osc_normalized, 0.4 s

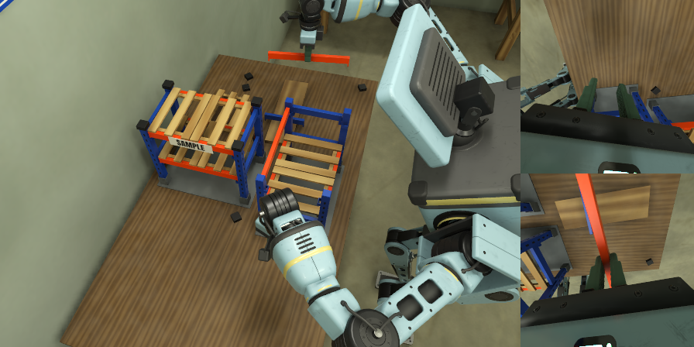R 566 -382 290, -2 -1 -100, 13 -99 1, 11. L 476 301 233, 0 1 -100, 94 -35 0, 35. Base. Camera 353 724 1198, 20 -54 -82, -95 -30 -4

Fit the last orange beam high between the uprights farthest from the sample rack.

[-0.237, 0.582, 0.275, 0.009, 0.024, 0.400, 1.00, 0.000, 0.000, 0.000, 0.000, 0.000, 0.000, 0.37, 0.000, 0.000, 0.000]
